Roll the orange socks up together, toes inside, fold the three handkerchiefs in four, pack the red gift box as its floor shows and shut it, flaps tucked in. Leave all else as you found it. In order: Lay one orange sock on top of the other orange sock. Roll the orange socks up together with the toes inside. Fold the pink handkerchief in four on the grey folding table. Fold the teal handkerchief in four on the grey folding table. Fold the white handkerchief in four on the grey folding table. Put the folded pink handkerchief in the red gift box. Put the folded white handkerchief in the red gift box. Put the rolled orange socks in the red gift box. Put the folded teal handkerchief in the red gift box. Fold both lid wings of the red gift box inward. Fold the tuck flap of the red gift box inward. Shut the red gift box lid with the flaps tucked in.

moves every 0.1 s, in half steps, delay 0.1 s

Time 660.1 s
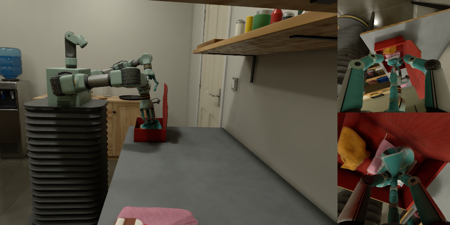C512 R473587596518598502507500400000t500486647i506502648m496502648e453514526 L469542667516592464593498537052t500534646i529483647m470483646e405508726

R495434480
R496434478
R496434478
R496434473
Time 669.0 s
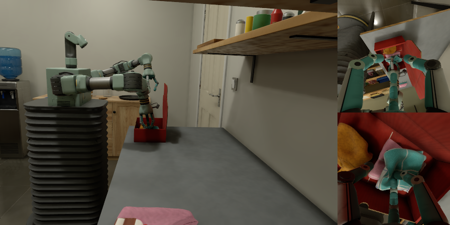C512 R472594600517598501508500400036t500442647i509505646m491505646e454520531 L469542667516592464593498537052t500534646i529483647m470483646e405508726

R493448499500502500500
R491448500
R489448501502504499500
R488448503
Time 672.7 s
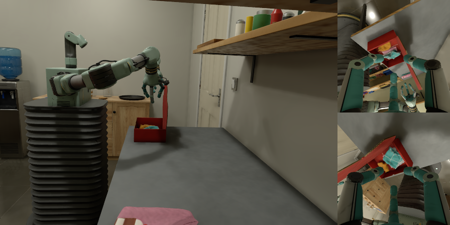C512 R480542559506590543412525460052t500466647i530517646m470517647e432512484 L482542667511587451598499519052t500534646i529483647m470483646e413510721

R568506481519532531500 L533506491491512500500
R573508486514530531500 L535508490491512500500
R570510489514528529500 L533508491491512500500
R559510494509522524500 L527506492493510499500
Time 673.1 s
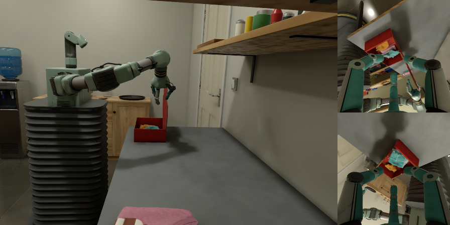C512 R491542555500585553403512481052t500466647i530517646m470517647e435514487 L488543665507584446599500513052t500534646i529483647m470483646e418511717

R545508497509518518500 L521504492495508498500
R526504499
R513502499503506505500
L499498498
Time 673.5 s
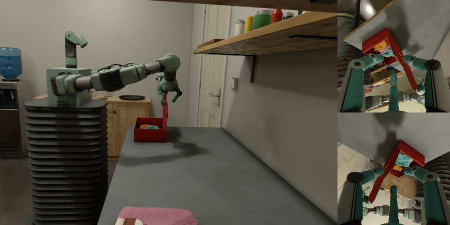C512 R499544554496582557400502491052t500466647i530517646m470517647e439515493 L492544664505582443600500508052t500534646i529483647m470483646e421512713

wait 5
R496496502
L496498502
hold
hold
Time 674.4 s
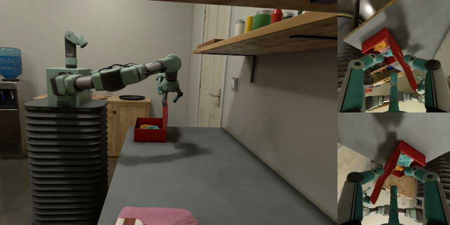C512 R500544554496582557400500492052t500466647i530517646m470517647e440515494 L492544664505582443600499508052t500534646i529483647m470483646e422512713

hold
hold
R495502504t500509500i493496500m507496500 L496502497t500492500i493504500m507504500
R496506506t500513500i490494500m510494500 L497506493t500488500i489506500m510506500
R494514511t500513500i490494500m510494500 L497514488t500488500i489506500m510506500
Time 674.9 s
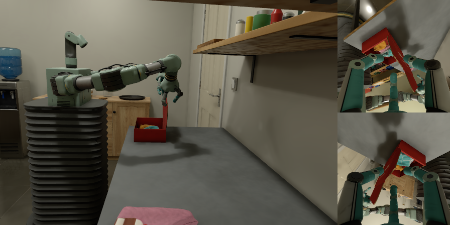C512 R500544554496582557400500492049t500468647i528516646m472517647e440515494 L492544664505582443600499508049t500532646i528484647m472484646e422512713

R495520513t500506500i496498500m504497500 L498520486498500501500t500499499i498501499m502501499
R495528518t500503500i496498500m504497500 L498526481t500496499i494504498m506503498
R496530520t500503499i497498499m503498499 L500530480t500499500i499500500m501500500
R495532522t500507497i493496497m507496497 L499532478t500496499i495503499m505503499
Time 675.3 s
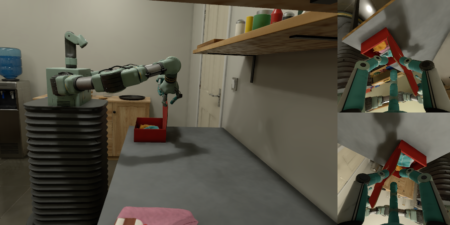C512 R500547556496582557400500492028t500480647i520511647m480511647e440517494 L492547663505582443600500508031t500523646i520489646m479488646e422514713

R493532523t500501500i499500500m501500500 L499534478t500494498i493504497m507504497
R495532522t500503499i497498499m504498499 L499532478t500498501i499501501m501501501
R494528520t500497502i501501502m499501502 L497530479t500501501i500500501m500500501
R496524515t500498501 L499522483t500498499i496502499m503502499
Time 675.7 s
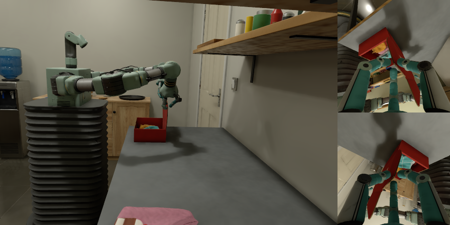C512 R500553560496582557400500492019t500483646i516509645m484509646e441520494 L492553659504582443600500507017t500517645i514492645m486492644e423517713

R495518513t500497501 L499516487500502500500t500501501i501499501m499500501
L498510492
hold
L496500497500500500500
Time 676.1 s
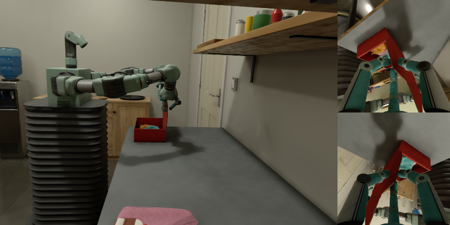C512 R499556562496582557400500492022t500481647i517510647m484509647e441523494 L493556657504582443600500507020t500519646i515491646m485491646e423519713

hold
R497498499
hold
Rt500505500i496497500m504497500 Lt500495500i496502500m504502500
Rt500506500i495497500m505497500 Lt500494500i496503500
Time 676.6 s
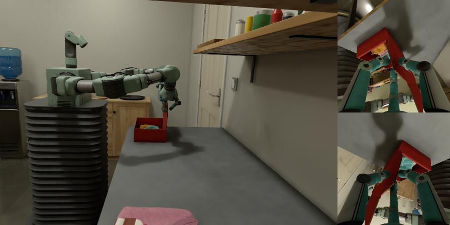C512 R499556562496582557400500492022t500481647i517510647m484509647e441523495 L492556656504582442600500507022t500519647i516491647m484491647e424519713

Rt500506500i495497500m505497500 Lt500494500i495503500m504502500
Rt500506500i495497500m506497500 Lt500494500i495503500m505502500
Rt500506500i495497500m506497500 Lt500494500i495503500m504502500
Rt500506499i494497499m506497499 Lt500499500i495503500m505503500
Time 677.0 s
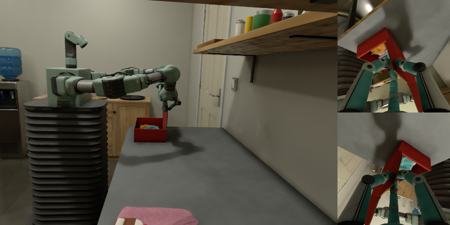C512 R499556562496582557400500492008t500489647i511506647m489506648e441523495 L492556657504582443600500507008t500512647i510494647m489493647e424519713

Rt500500499i499499499m506496499 Lt500500499i494503499m505503500
Rt500504498i495496497m505496497 Lt500496498i497502498m502501499
Rt500508496i492494495m508494494 Lt500491497i495504497m504503497
Rt500512494i489493493m510493492 Lt500488495i493506494m507505494
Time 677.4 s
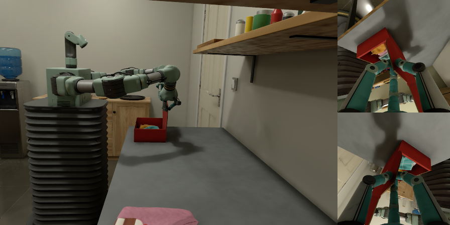C512 R499556562496582557400500492003t500489647i508505647m493505647e441523494 L492556657504582442600500507003t500511647i507495647m492495647e424519713

Rm509493493 Lt500489494i491508493m509507493
Ri491493494 Lt500490495
Rt500509495m508492494
Ri492492495 Lm508507495
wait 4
R496496500500504500500 L496496500500496500500i493509495m507508495
R493496499500508500500t500510495i493492494m507491494 L493496499500492500500
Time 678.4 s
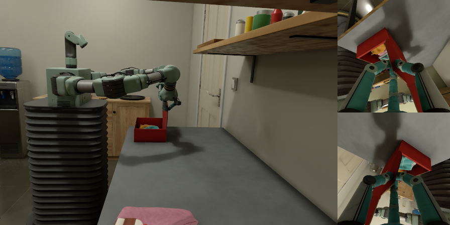C512 R499557562496582557400500492001t500490647i507505646m494505646e441523494 L492557656504582442600500507001t500509647i506495646m493495646e424519713

R488496499500516500500 L488496499500484500500
R485496501500520500500 L486498498500478500500
R482496500500526500500 L481498498500474500500
R480496500500528500500i494493496m507491495 L481496498500470500500
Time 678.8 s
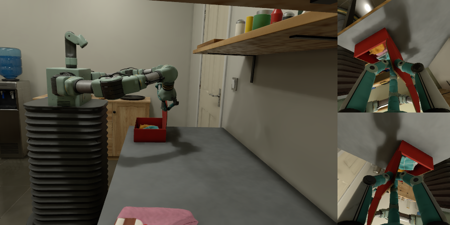C512 R499557562499582557400500499001t500490647i507504646m494504646e440524492 L492556656508582443599500514001t500510647i506496646m493495646e422520715

R480496500500532500500 L480496496500468500500
R481498502501532502500 L480498496500468500500
R481496502501534502500 L480498494500468500500
R480496505500534500500t500511494m505490495 L481498493500468500500t500489494m505509495
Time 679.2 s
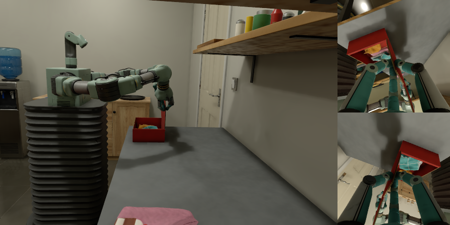C512 R496556562509582557401500517001t500490647i508503646m495505646e437525488 L489556656518582445595500531001t500510647i507497646m494495646e417521719

R480496505500534500500 L481496491500466500500
R481496507500532500500 L482496491500466500500
R479496508500532500500i493496496m503489496 L481496489500466500500i493506495m504509496
R480496509500532500500 L483496488500468500500
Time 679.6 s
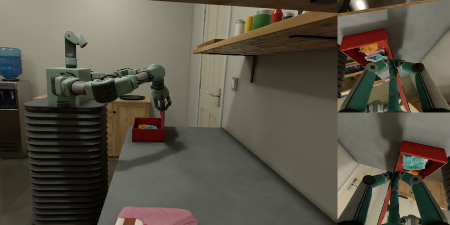C512 R494556563519582554406500534001t500489647i508502646m496505646e434526484 L487556655527582450588500548001t500511647i507498646m494495645e413522723

R481498511500532500500 L482498486500468500500i492504495m503510496e490492507
R482498513500534500500i489497494 L483498483500468500500
R482498513500534500500 L483498483500468500500m501510497
R481498516502532499500 L484498481499468498500
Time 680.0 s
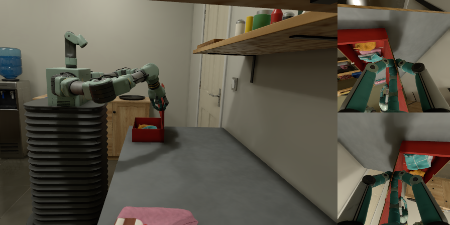C512 R492556563527582550412500548001t500488647i508501646m496504646e432526482 L485556654535582455579500561001t500511648i507499646m495495645e411521725

R482496517502532499500m508494494 L484496481499468498500
R482496517502532499500 L486496480499466498500
R484496518500532500500 L486496480498466501500
R484498518500532500500 L488496479498468501500
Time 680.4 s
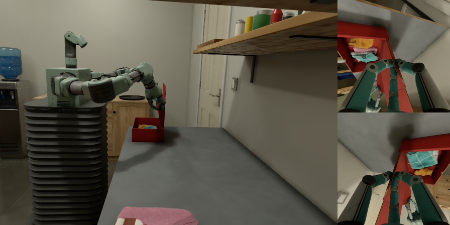C512 R490556565537582544424500565001t500489647i507502645m496504645e431526481 L483556652544582463565500576001t500511648i506498646m494497645e410520725

R484498518500532500500 L489498481500468500500
R486498518500532500500 L489498481500468500500t500487493i494505496m504507496
R486496518500532500500 L489498481500468500500
R487498519500532500500 L491496480500468500500
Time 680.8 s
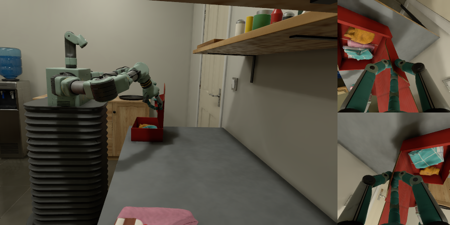C512 R488556567543582538435499576001t500489647i507502645m496505645e433525483 L482556650549582470553500585001t500511647i506496646m493497646e411519724

R489498519500534500500 L491496480500468500500i496507496
R489498519500534500500 L491496480500466500500
R489496519499534498500 L492496479500466500500
R489496519499534498500 L492496479500466500500
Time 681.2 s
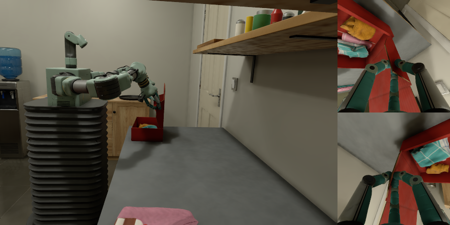C512 R487556569550582528451499587001t500489647i507502645m496505645e436523487 L481556648554582480535500594001t500511647i505496646m492497646e414517721

R491498519498534501500 L494498478502468499500
R491498519498534501500 L494498478502468499500i497509496m504506496
R493496519498532501500 L497498479500468500500
R493496519500532500500 L497496479500468500500
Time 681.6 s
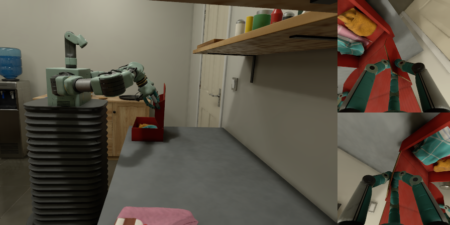C512 R486556572554582519468500595001t500489647i507502645m496505645e440520492 L480556645557582490518500598001t500511647i505496646m492498645e419515716

R494496520500532500500 L497496479500468500500e534476455
R494498520500534500500e526474554 L497496479502468499500
R496498520499534498500 L497496479502468499500
R496496520497534499500 L497498479500466500500
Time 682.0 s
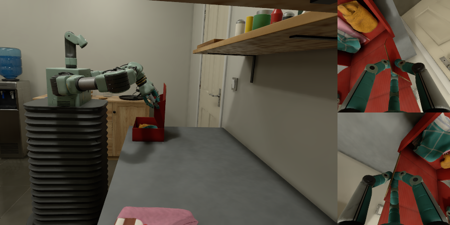C512 R485556574556582511482499598001t500489647i507502645m496505645e443517499 L480556643557582498502500600001t500511647i505496646m492498645e424511710

R498496519497534499500 L499496478500466500500
R499496521498532501500 L501498479500466500500
R500496518500530500500 L502496481500470500500
R500498518500528500500 L502496481501472502500
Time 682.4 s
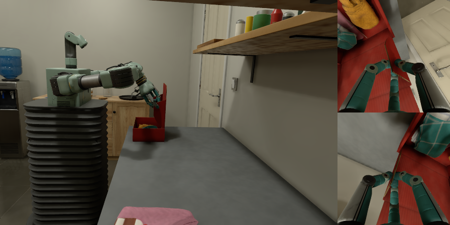C512 R485556576557582500501500600001t500489647i507503645m495505646e446513507 L480556641557582509484501599001t500511647i505496646m492497645e429508703

R498498514500524500500 L501496484501478502500
R499496512500518500500 L501496488502482499500
R499496507500512500500 L500498491502488499500t500486493m505505497
hold
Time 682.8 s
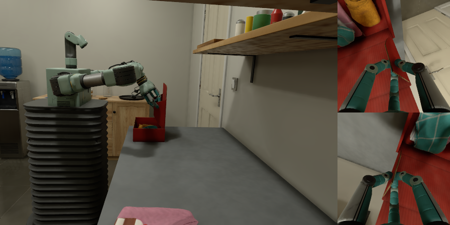C512 R485556578556582492514500599000t500489647i507503645m495505646e449511513 L481556639555582516471500596001t500511647i505496646m492497645e432506697

L498496496
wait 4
Rt500509496i493497496m507495496 Lt500490495i497505497m504504497
Rt500503499i498499499m502498499 Lt500497498i499502499m501501499
Rt500499500i501500500m499500500 Lt500501500i501500500m499500500
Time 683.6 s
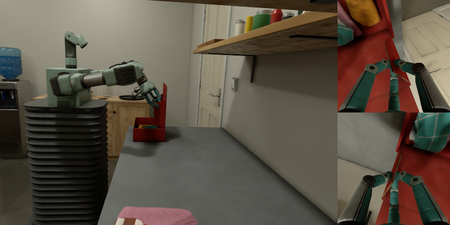C512 R485556579556582491517499599000t500489647i507503645m495505646e449511514 L481556638555582518468500595001t500510647i505496646m492497646e433505696

Rt500498500i502501500m498501500 Lt500502500i502499500m498499500
Rt500497499i503502499m497502499 Lt500503500i503499500m497498500
Rt500497499i504503500m497502500 Lt500503499i504498500m496498500
Rt500490499i511507501m488506501 Lt500510499i512494501m490493501
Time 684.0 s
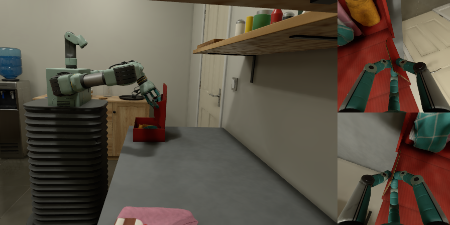C512 R485556579556582491517500599006t500485648i509504645m493506646e449510514 L481556638555582518468500595007t500515648i507495646m490496646e433505696

Rt500483498i517511501m481509501 Lt500519498i519490501m483489501
Rt500476497i519512501m479511501 Lt500521497i521489500m481488500
Rt500479496m485508500 Lt500520497i515492500m486491500
Rt500486497i508505500 Lt500514498
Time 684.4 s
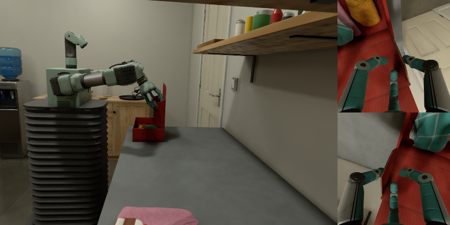C512 R486556579556582491517500599043t500466646i524513646m477514647e449511514 L481556638554582518468500595044t500534646i524486647m476486647e433505696

Rt500494499m495502500
Rt500500501i495497499m504497499 Lt500506500i499501500m501501500
Rt500508502i490494498m509494498 Lt500496502i494504499m506504499
Rt500512501i487492496m513492496 Lt500489501i489506497m511506497
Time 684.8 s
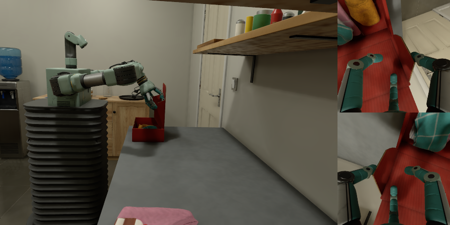C512 R485556579556582491517500599062t500452644i531518646m470517646e449511514 L481556638555582518469500595065t500549644i531482647m469482646e433505696

Lt500487500i489506496m511506496
Rt500505501i509506502m490506502
Rt500503501 Lt500496501i510494503m490495503
Rt500502502
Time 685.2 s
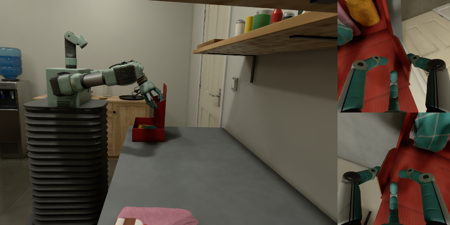C512 R485556579556582491517500599041t500462646i521512644m480512644e449510514 L481556638554582518468500595041t500539645i520488643m480488643e433505696

Rt500502501 L497498499t500498501m490494503
Ri502501500
Rt500502500
Lt500498500
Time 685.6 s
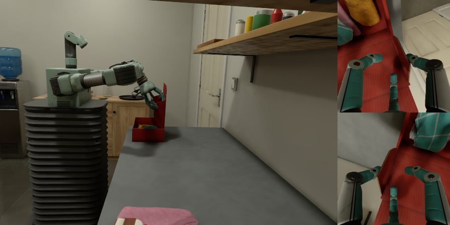C512 R485556579556582491517500599057t500463647i531518646m468518647e449510514 L481556638554582518468500595057t500538647i531482647m469482647e433505696

hold
Rt500502499 Lt500498500
hold
Rt500501499
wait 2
R496498500i496497500m504498500 Li495503500m504503500
L496498502
R494498501m504498500 L495498503i495503500m504503500
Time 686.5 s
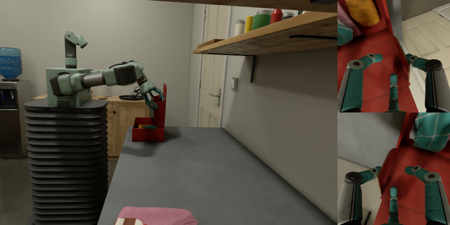C512 R486556579556582491517500599058t500463647i532519646m468518647e449511514 L481556638554582518468500595057t500537647i532481647m468482647e433505696

R492498502i496498500m504498500 L493496503i495503500m505502500
R492496502497500499500i496498500m504498500 L492496502i495503500m505502500
R489496501i496498500m504497500 L490496502i495503500m505502500
Rt500501500i496498500m504497500 L490496502i495503500m504503500
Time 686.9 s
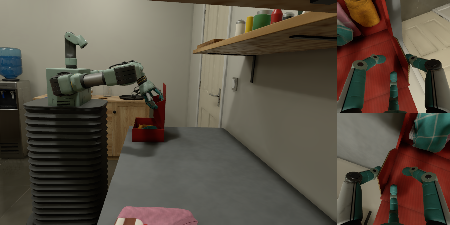C512 R485556579556582491517500599049t500463647i526515646m473516647e449510514 L480556639554582518468500595047t500536647i525486647m475485647e432505696

R491496500i496498500m504497500 L491496504i495503500m504503500
R492496502i496498500m504498500 L493496503i495503500m504503500
Ri496498500m504498500 Li495503500m505503500
Ri496498500m504498500 L494496501i495503500m505502500
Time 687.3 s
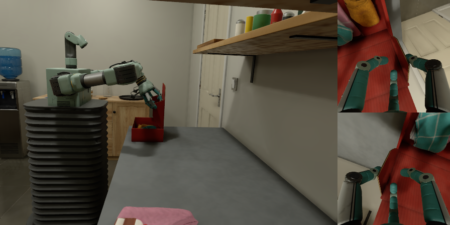C512 R484556579556582490517501599042t500463647i522513646m478512647e449510515 L479556639555582518469500595039t500536647i519489647m480488647e432505697

R496498500i496497500m504498500 Li495503500m505503500
Ri496497500m504498500 Li495503500m505503500
Ri496497500m504498500 L497498499i494503500m505503500
Ri496498500m504498500 Li494503500m505503500
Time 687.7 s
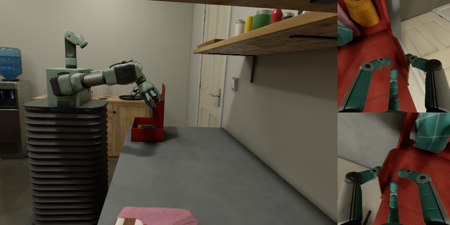C512 R483556579556582490517501599035t500463647i517510646m482510647e449510515 L479556639555582518469500595030t500536647i513492647m485491647e432505697

Ri496498500m504497500 Li494504499m505503499
Ri496498500m504497500 Li494504499m505503499
Ri496498500m505497500 Lm505503500
Ri496497500m505498500 Li497502500
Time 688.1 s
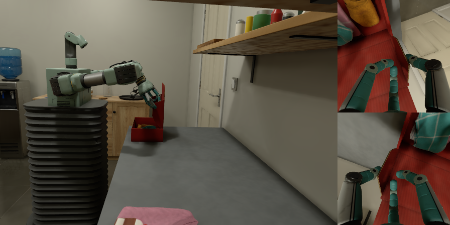C512 R483556579556582490517501599028t500463647i513507647m487507647e449510515 L479556639555582518468500595020t500536647i507496647m491495646e432505697

Ri496497500m505498500 Lm505502500
Ri495497500m505497500 Lt500496499i495502497m504502497
Ri495498500m505497500 Lt500492498i491504494m508504495
Rm503498500 Lt500489497i487506491m511506492
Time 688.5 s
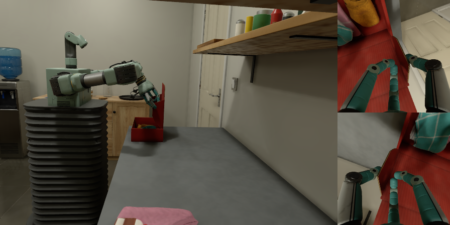C512 R483556579556582490517501599021t500463647i509505647m492505647e449510515 L479556639554582518468500595018t500536647i506498648m493497648e432505697

Rt500504499i496498497m505498497 Lt500490497i487506492m512505492
Rt500508498i492496494m509495494 Lt500492498i487505493m513505493
Rt500511497i488494491m512494491
Lt500496499i487503493
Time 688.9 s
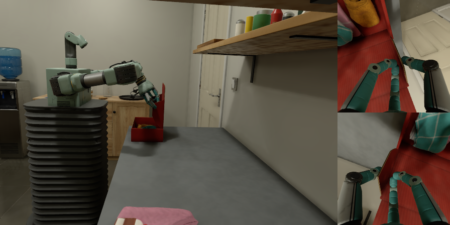C512 R483556579556582490517501599015t500466646i507502646m494502646e449510515 L479556639554582518468500595010t500527645i504503645m493501645e432505697

Rt500508498i488496494m512496493 Lt500496499m513503493
Li487503493m512503493
Rm511497494
Rt500504499i488497494m512497494 Lt500497499
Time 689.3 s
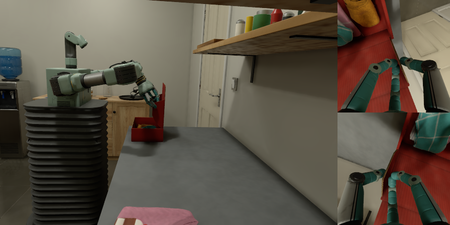C512 R483556579556582490517501599009t500474644i506499645m495498645e449510515 L479556639554582518468500595008t500524644i504504645m493502645e432505697

Li488502493
Lm512502493
Rt500503499i489498493m512497493 Lm511502493
Rt500503499 Li489502493
Ri490498494m511498493 Lm510501494
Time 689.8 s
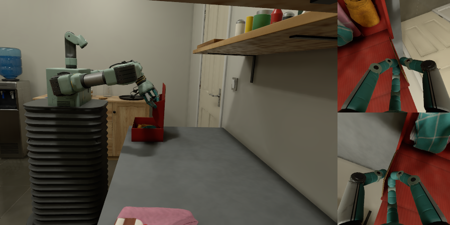C512 R483556579556582490517501599009t500475644i506497645m495497645e449510515 L479556639554582518468500595009t500523644i504505645m493503645e432505697

Rt500503499 Li490501493
Ri490499494m510498494 Lt500499500i491500496m509500496
Ri491499494 Lt500502501i494498499m507498499
Rm509499494 Lt500501501i492499498m509499498
Rt500499500i494501497m507501497 Lt500499500i489500496m511500496
Rt500497501i496503500m504503499 Lt500497499i487502494m512502494
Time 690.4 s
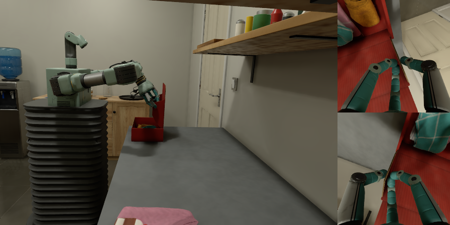C512 R483556579556582490517501599009t500476644i506496643m495496643e449510515 L479556639555582518468500595010t500525645i505504646m493502646e432505697

Ri495503500m505502500 Lt500496498i486503493m513503493
Ri493501498m507501498 Lt500496498i485503492m514503493
Rt500502500i491499497m509499497 Lt500495498
Rt500504499i489498496m511497495 Lt500496499
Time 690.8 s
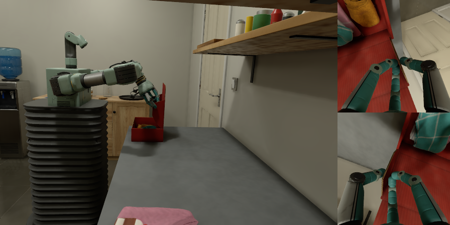C512 R483556579556582490517501599010t500472645i506499645m494499645e449510515 L479556639554582518468500595009t500523644i504505646m493502646e432505697

Rt500505498i488497494m512497494 L497496499i487503492
Rt500505498i487496493m513496493 Lm514503492
Rt500505498m513496492 Lt500501500i490500495m511501495
Ri487497493 Li491499496m510500496
